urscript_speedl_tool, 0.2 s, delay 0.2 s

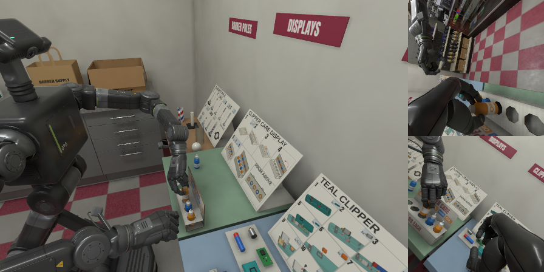R -99 558 361, 39 88 26, 74 -47 48, 9, tips 18 30 107, 18 64 107, 6 44 74, -10 40 66, -21 39 60. L -79 618 584, 41 89 -17, 39 0 92, 21, tips 15 -28 124, 24 -63 125, 6 -64 125, -10 -43 56, -22 -41 51. Base. Camera 729, 0 54 84, 100 0 0

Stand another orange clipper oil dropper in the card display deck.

speedl(in_tool([0.000, 0.000, 0.000, 0.00, 0.00, 0.00]), a=5) # right
rq_move(231) # right
set_thumb([0.000, 0.000, 0.000]) # right
set_index([0.000, 0.000, 0.000]) # right
set_middle([0.000, 0.000, 0.000]) # right
set_ring([0.000, 0.000, 0.000]) # right
set_little([0.000, 0.000, 0.000]) # right
speedl(in_tool([0.002, -0.001, 0.001, 0.00, 0.00, 0.00]), a=5) # left
rq_move(239) # left
set_thumb([0.000, 0.000, 0.000]) # left
set_index([0.000, 0.000, 0.000]) # left
set_middle([0.000, 0.000, 0.000]) # left
set_ring([0.000, 0.000, 0.000]) # left
set_little([0.000, 0.000, 0.000]) # left
set_base([0.000, 0.000, 0.00])
